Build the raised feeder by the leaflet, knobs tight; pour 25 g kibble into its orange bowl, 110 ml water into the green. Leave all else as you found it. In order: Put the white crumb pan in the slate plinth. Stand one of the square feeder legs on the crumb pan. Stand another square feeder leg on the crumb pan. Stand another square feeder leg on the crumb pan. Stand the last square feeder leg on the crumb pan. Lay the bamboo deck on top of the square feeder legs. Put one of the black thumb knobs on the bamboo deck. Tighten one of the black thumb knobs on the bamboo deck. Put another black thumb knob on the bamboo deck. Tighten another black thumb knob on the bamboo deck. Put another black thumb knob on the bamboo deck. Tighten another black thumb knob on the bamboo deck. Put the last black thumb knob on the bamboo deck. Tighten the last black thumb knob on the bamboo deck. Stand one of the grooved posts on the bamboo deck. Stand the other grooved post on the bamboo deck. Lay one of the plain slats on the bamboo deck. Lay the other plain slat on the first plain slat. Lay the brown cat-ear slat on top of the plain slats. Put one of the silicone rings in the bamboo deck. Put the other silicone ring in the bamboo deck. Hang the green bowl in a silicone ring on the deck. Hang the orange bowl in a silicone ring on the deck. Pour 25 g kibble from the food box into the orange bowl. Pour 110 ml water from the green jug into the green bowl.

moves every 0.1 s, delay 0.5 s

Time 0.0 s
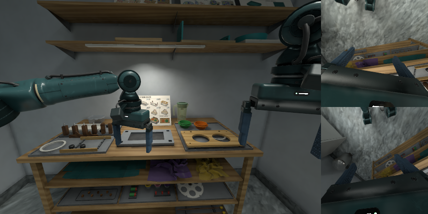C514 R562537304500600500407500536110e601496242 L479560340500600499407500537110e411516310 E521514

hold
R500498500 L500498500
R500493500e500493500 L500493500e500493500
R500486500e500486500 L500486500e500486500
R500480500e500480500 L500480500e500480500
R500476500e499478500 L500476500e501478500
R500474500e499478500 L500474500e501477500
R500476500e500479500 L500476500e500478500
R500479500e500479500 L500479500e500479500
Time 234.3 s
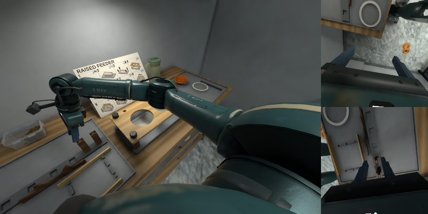C542 R416601317477594475427500569038e504558328 L387570217500600500569500428110e396546149 E466542

R501522503500501500500
R501527503
R500526502500501500500
R500523501
R500519500
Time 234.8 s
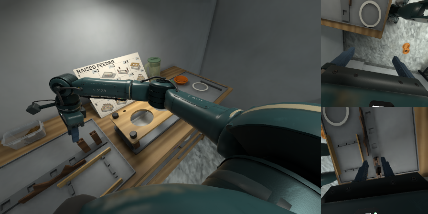C542 R416602317476594475427500569038e504558328 L387570217500600500569500428110e396546149 E466542

R500511500
hold
hold
R500500499500500500463
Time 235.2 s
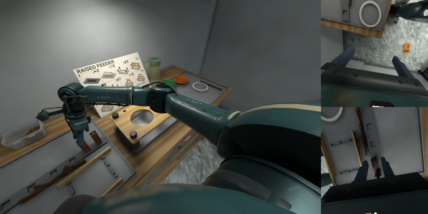C542 R416613318476594475428500570038e505564327 L387570217500600500569500428110e396546149 E466542

hold
R500500500
hold
hold
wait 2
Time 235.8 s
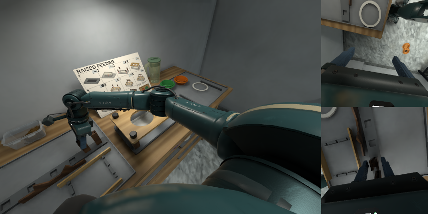C542 R416617318476594475428500570038e505565326 L387570217500600500569500428110e396546149 E466542

hold
hold
hold
R500485500
R500469500
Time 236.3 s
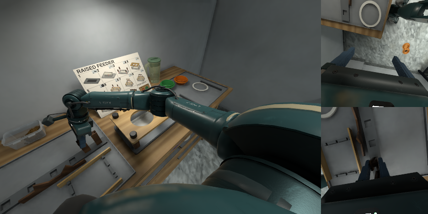C542 R416617318476594475428500570020e505565326 L387570217500600500569500428110e396546149 E466542

R501455502
R503450503
R509452511
R517458520499501500500
R526469530
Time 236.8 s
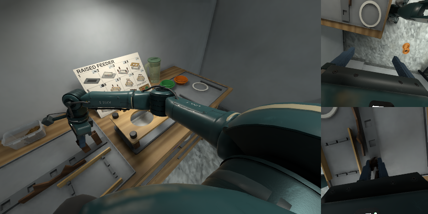C542 R416613318476594475428500570019e505562327 L387570217500600500569500428110e396546149 E466542

R531480535
R534486539500501500500
R535488539
R535489539
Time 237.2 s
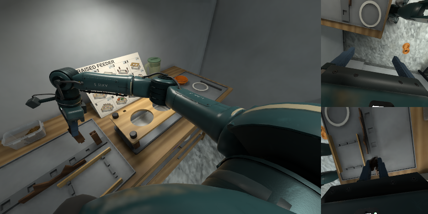C542 R419593321476594476428500570019e508552332 L387570217500600500569500428110e396546149 E466542

R535489539500501499500
R535489540
R534490539
R530499534500501500500
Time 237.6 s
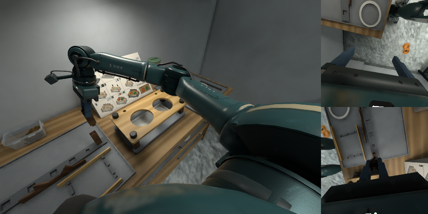C542 R433584336475594476430500571019e520550338 L387570217500600500569500428110e396546149 E466542

R524509527
R514519515
R505522506
R500515501
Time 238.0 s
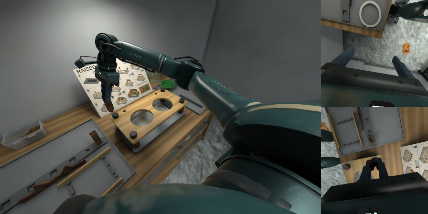C542 R448579353475594476430500572019e530547341 L387570217500600500569500428110e396546149 E466542

R500506500
hold
hold
hold
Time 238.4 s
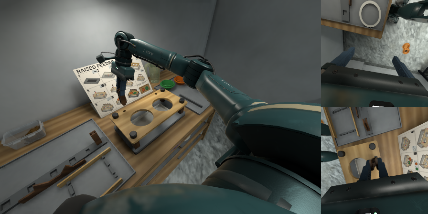C542 R456584362475594476431500572019e535550342 L387570217500600500569500428110e396546149 E466542

R499501499
R498503498
R497505497
R497505497
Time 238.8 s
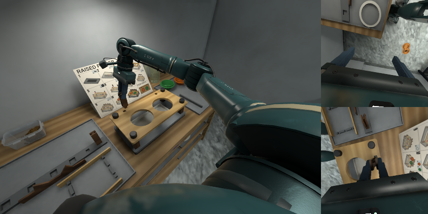C542 R456587362475594476431500572019e535550342 L387570217500600500569500428110e396546149 E466542

R498504497
R498504498
R498505498
R499505498
R499504499
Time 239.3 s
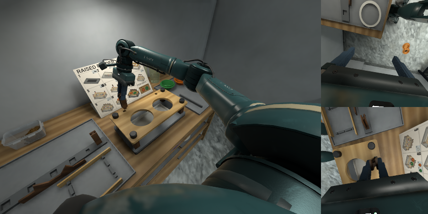C542 R455588361475594476431500572019e535551342 L387570217500600500569500428110e396546149 E466542

R500504500
R500505500
R500506500
R500506500
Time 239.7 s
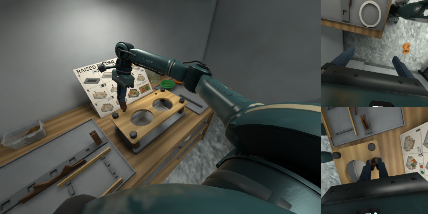C542 R454590360475594476431500572019e535552342 L387570217500600500569500428110e396546149 E466542

R500505500
R500505500
R500505500
R500505500
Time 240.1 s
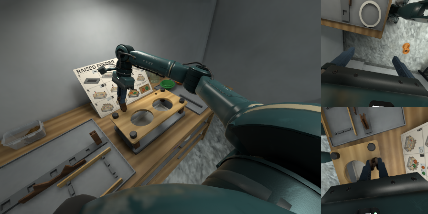C542 R454592360475594476431500572019e535553342 L387570217500600500569500428110e396546149 E466542

R500507500
R500500500
hold
hold
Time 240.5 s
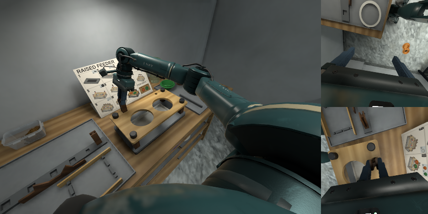C542 R454594361475594476431500572019e535554341 L387570217500600500569500428110e395546149 E466542

hold
hold
hold
R500500500500500500514
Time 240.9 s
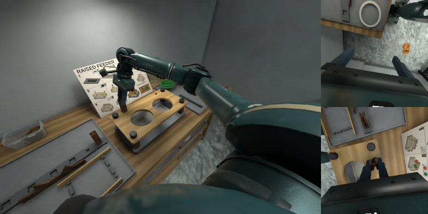C542 R454594360475594476431500572019e535554341 L387570217500600500569500428110e396546149 E466542

hold
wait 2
R500492500
R500476500
R495469495502500499500
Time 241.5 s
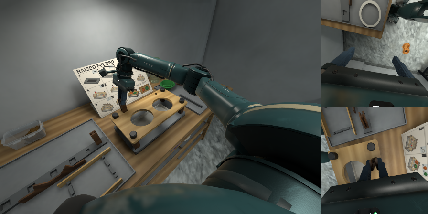C542 R454594360475594476431500572024e535554341 L387570217500600500569500428110e396546149 E466542

R487475486504500497500
R480493476505499494504
R473511469507499493500
R470523464508498492500
